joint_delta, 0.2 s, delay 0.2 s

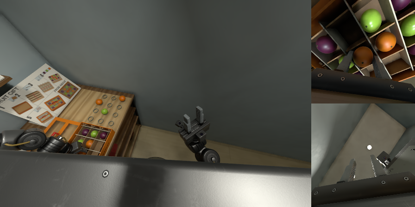R joints -21 -1 -8 129 -34 53 -6, 285 -109 482, 18 30 94, -56 82 -15, 40. L joints 49 83 -111 122 -35 -31 -32, 195 477 73, 0 0 -100, 58 -82 0, 52. Torso joints 898. Base. Camera 121 4 781, 56 3 -83, 5 -100 0

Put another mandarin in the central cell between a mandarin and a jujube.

R500500500500500500500500 L500497500499497494504510 B500500500
